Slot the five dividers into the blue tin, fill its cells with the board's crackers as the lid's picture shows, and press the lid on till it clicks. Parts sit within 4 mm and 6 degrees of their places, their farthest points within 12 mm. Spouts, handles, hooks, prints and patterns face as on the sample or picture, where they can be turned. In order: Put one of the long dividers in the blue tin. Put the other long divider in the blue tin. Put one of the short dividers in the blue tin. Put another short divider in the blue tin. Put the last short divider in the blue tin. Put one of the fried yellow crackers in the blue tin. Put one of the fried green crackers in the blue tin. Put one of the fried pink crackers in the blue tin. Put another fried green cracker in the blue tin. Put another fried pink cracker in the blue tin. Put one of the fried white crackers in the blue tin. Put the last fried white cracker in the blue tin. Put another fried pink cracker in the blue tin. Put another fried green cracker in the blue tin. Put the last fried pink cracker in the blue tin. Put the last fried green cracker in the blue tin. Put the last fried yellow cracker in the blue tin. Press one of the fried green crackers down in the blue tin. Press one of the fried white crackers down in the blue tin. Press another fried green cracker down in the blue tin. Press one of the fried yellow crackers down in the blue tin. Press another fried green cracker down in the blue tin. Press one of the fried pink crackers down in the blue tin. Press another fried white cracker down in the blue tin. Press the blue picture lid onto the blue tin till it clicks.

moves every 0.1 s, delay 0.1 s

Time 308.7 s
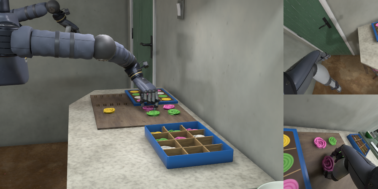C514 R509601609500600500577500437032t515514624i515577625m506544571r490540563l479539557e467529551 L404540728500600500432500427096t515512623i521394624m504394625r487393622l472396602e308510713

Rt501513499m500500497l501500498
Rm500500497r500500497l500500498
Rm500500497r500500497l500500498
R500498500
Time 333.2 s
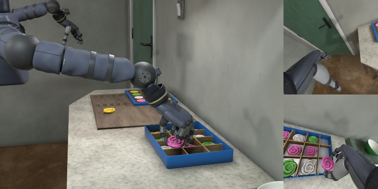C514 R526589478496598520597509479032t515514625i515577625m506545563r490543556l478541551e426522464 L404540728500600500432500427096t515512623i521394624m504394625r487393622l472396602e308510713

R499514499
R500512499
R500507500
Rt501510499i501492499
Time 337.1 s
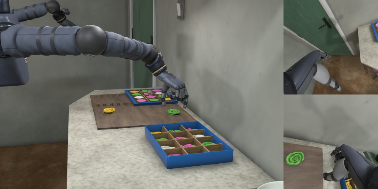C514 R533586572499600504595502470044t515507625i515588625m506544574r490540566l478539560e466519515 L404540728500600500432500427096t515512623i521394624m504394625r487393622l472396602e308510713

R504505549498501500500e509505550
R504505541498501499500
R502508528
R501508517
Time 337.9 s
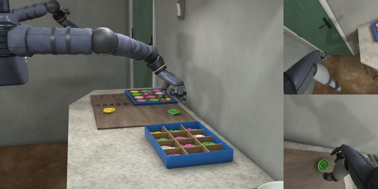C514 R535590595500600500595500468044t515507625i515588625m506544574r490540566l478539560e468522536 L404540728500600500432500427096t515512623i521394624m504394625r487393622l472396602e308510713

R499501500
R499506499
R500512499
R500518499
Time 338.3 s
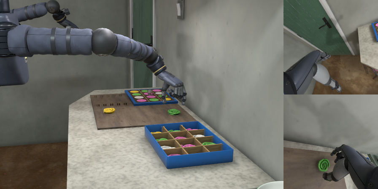C514 R535592595500600500595500468044t515507625i515588625m506544574r490540566l478539560e468524537 L404540728500600500432500427096t515512623i521394624m504394625r487393622l472396602e308510713

R500521500500501499500
R500519500
R500513500500500500500
R500506499
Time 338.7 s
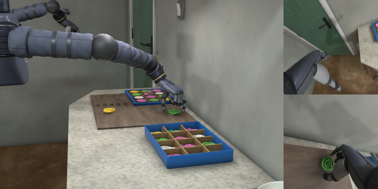C514 R535600595500600500595500468044t515507625i515588625m506544574r490540566l478539560e468528538 L404540728500600500432500427096t515512623i521394624m504394625r487393622l472396602e308510713

hold
hold
Rt500504500i499495500
R500500500
Ri500495500
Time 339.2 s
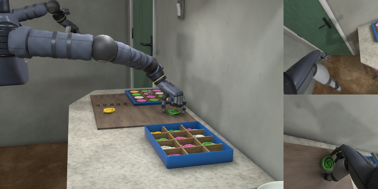C514 R535601595500600500595500468041t515508625i515585625m506544574r490540566l478539560e468529538 L404540728500600500432500427096t515512623i521394624m504394625r487393622l472396602e308510713

Rt500503500i500495500
Rt500503500i500495500
Rt500503500i500495500
Rt500503500i500495500
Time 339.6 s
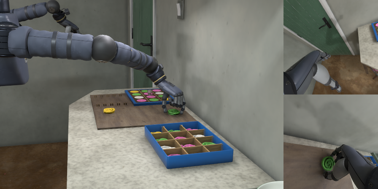C514 R535601595500600500595500468034t515512625i515579625m506544574r490540566l478539560e468529538 L404540728500600500432500427096t515512623i521394624m504394625r487393622l472396602e308510713

Rt501502500i501497500
Rt501506499i501494499m500500498r500500498l501501498
Rt501511499i501490499m500500497r500500497
Ri501490499m500500497l501501497
Rt500513499i501488499m500500497r500500497l501500497
Ri501487498m500500497r500500497
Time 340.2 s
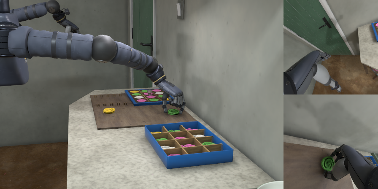C514 R535601595500600500595500468032t515513624i515577625m506544571r490540563l479540557e468529538 L404540728500600500432500427096t515512623i521394624m504394625r487393622l472396602e308510713

Rm500500497r500500497l500500498
Rm500500497r500500497l500500498
R500495500
R500488500m500500497r500501497l500501498
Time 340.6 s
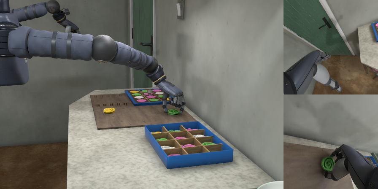C514 R535601595500600500595500468032t515513625i515577625m506544567r490540560l479540554e468528538 L404540728500600500432500427096t515512623i521394624m504394625r487393622l472396602e308510713

R500479494e501485492
R500472485m500500497r500501498l500501498 Le500500500
R502471471501499499500
R502478457502499499500m500501498r500501499l500501499
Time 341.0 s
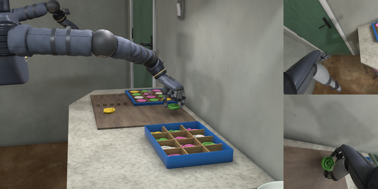C514 R535591591500600500595500468032t515513625i515577625m506544564r490541557l478541552e468522530 L404540728500600500432500427096t515512623i521394624m504394625r487393622l472396602e308510713

R503486447503499500500e492489449
R503493444503498500500e489492450
R503497444503498499500r500501499l500500499e486496452
R503499445503499499500
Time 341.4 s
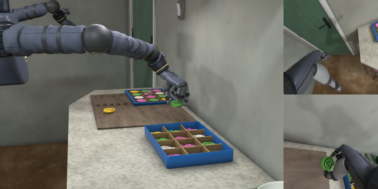C514 R537585568502600504595500470032t515513625i515577625m506545563r490542557l478542551e463518508 L404540728500600500432500427096t515512623i521394624m504394625r487393622l472396602e308510713

R503500445502499500500
R504500444502499500500
R504500444503498499500
R503500444503498499500e477500466
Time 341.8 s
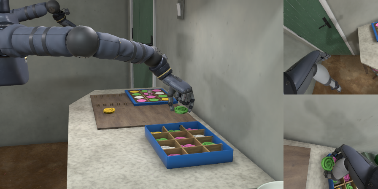C514 R538585544502600508596500472032t515513625i515577625m506545563r490542556l478541551e454520490 L404540728500600500432500427096t515512623i521394624m504394625r487393622l472396602e308510713

R502500444502499500500e478498471
R503500445503499499500
R503500445503499499500
R503500444502499499500
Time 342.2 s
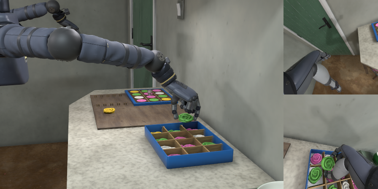C514 R539585520503599512597500474032t515513625i515577625m506545563r490542556l478541551e445520478 L404540728500600500432500427096t515512623i521394624m504394625r487393622l472396602e308510713

R504500444502499499500
R504501444503499499500
R503502448503498499500
R502503454
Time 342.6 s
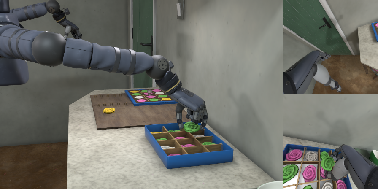C514 R541586496504599516597500476032t515513625i515577625m506545563r490542556l478541551e438522472 L404540728500600500432500427096t515512623i521394624m504394625r487393622l472396602e308510713

R502504464501499500500
R501505476e499500499
R501504487e501499501
R501501495500500499500
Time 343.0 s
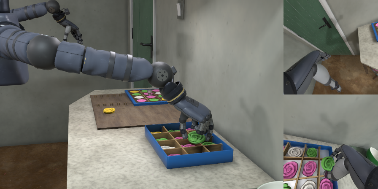C514 R542588482504598518597500477032t515513625i515577625m506545563r490542556l478541551e438523472 L404540728500600500432500427096t515512623i521394624m504394625r487393622l472396602e308510713

hold
R500500500500500500500
hold
R500500501
hold
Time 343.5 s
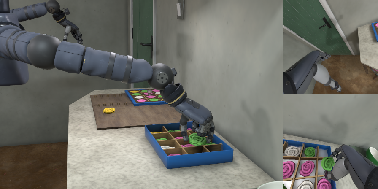C514 R542588481505598518597500477032t515513625i515577625m506545563r490542556l478541551e438523472 L404540728500600500432500427096t515512623i521394624m504394625r487393622l472396602e308510713

R499501500
R500508500
R500515500
R500517500
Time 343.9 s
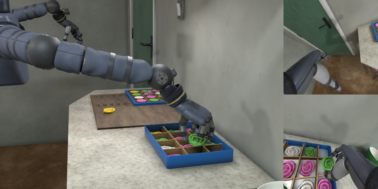C514 R542590482505598518597500477032t515513625i515577625m506545563r490542556l478541551e438524472 L404540728500600500432500427096t515512623i521394624m504394625r487393622l472396602e308510713

R500515500501500500500
R500509500
Rt500510499i501491499
Rt500503500i500497500
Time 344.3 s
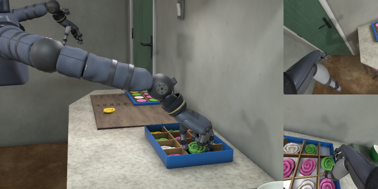C514 R542595482505598519597500477032t515513625i515577625m506545563r490542556l478541551e439526473 L404540728500600500432500427096t515512623i521394624m504394625r487393622l472396602e308510713

Rt500499500i500501500
Rt500498500i500502500
Rt500497500i500503500
Rt500495500i500503500
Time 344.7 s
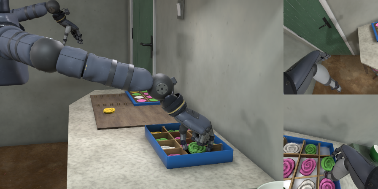C514 R542595482504598519597500477035t514512624i515579625m506545563r490542556l478541551e439526473 L404540728500600500432500427096t515512623i521394624m504394625r487393622l472396602e308510713

Rt501494500i501506500m500499505r500500503l501499503
Rt501494500i501504500m500498507r500499504l500499503
Rt501500500i501504500m500498508r500498507l501498506
Ri500503500m500500506l500499503
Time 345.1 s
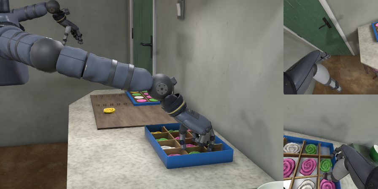C514 R542595482505598519597500477042t515506624i515583625m506543568r490542559l478540553e439526473 L404540728500600500432500427096t515512623i521394624m504394625r487393622l472396602e308510713

Rt500502500m500501504r500500504
Rm500501503r500500502l500500502
Ri500502500r500500502
hold
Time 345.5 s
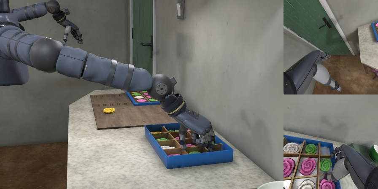C514 R542595482505598519597500477041t515508624i515585625m506544574r490540565l478539558e439526473 L404540728500600500432500427096t515512623i521394624m504394625r487393622l472396602e308510713

Ri499502500r500500502l501500502
R500500500
R500493500
R499485502
R491480514499500500500i500499500
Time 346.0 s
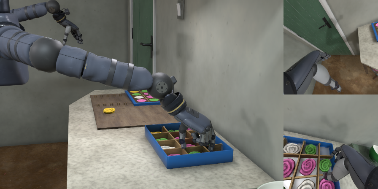C514 R542592482505598519597500477042t515508624i514587625m506544574r490540566l479539559e438525472 L404540728500600500432500427096t515512623i521394624m504394625r487393622l472396602e308510713

R483481527498499501500t500498500i501501500
R476486538
R472492544498500501500
R470497547498500501500
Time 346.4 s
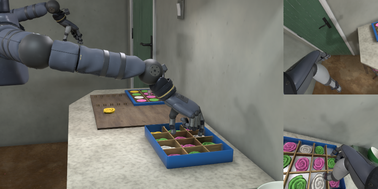C514 R532586497504599516597500478044t515507624i515587625m506544574r490541566l479539559e432522468 L404540728500600500432500427096t515512623i521394624m504394625r487393622l472396602e308510713

R470499548498499501500e494497495
R469500547e498497498
R469500548498499501500e503498501
R469501548e507499504
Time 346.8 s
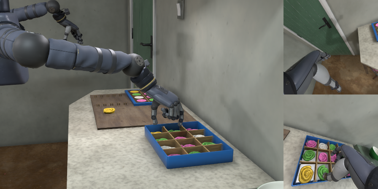C514 R519586517503599513598500479044t515507624i515587625m506544574r490541566l479539559e431521467 L404540728500600500432500427096t515512623i521394624m504394625r487393622l472396602e308510713

R470500548498499501500e510499508
R470500547498500501500e515499512
R470500547498500501500e519498514
R470500547498499501500e522498518
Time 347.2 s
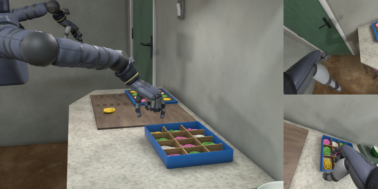C514 R505586538502599510598500479044t515507624i515587625m506544574r490541566l479539559e437521471 L404540728500600500432500427096t515512623i521394624m504394625r487393622l472396602e308510713

R470500547498499501500e525498522
R469500547498499501500e528499528
R470500548498499501500e530499532
R470500548498499501500e531500538
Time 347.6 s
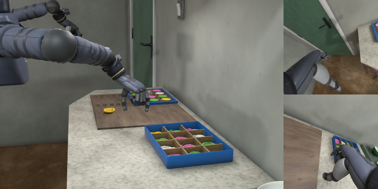C514 R492586558502600507598500480044t515507624i515587625m506544574r490541566l479539559e449520483 L404540728500600500432500427096t515512623i521394624m504394625r487393622l472396602e308510713

R470500547498500501500e531499544
R469501547498500501500
R469501547498499501500
R470502547498499501500
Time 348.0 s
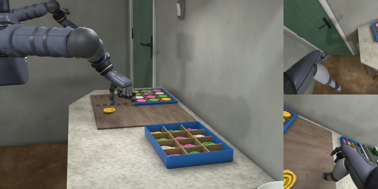C514 R479586579501600504598500481044t515507624i515587625m506544574r490541566l479539559e461521503 L404540728500600500432500427096t515512623i521394624m504394625r487393622l472396602e308510713

R471503546498499501500e519504559
R473504542498500501500e514502556
R477506535498500500500
R484508524
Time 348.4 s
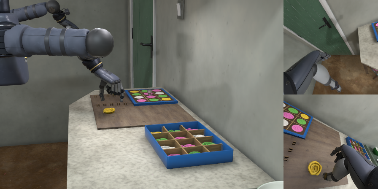C514 R467588597500600500598500481044t515507624i515587625m506544574r490541566l479539559e468523527 L404540728500600500432500427096t515512623i521394624m504394625r487393622l472396602e308510713

R491508514
R496505506
hold
hold
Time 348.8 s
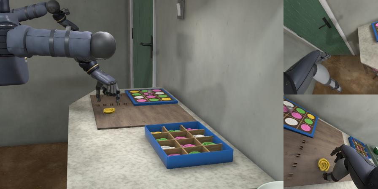C514 R465590601500600500598500481044t515507624i515587625m506544574r490541566l479539559e468525532 L404540728500600500432500427096t515512623i521394624m504394625r487393622l472396602e308510713

hold
R501506499
R502512499
R502518499
R501521500
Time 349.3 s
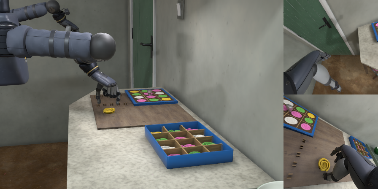C514 R465593600500600500598500481044t515507624i515587625m506544574r490541566l479539559e468528532 L404540728500600500432500427096t515512623i521394624m504394625r487393622l472396602e308510713

R500518500
R500513500e500503502
Re500500502
R500501500
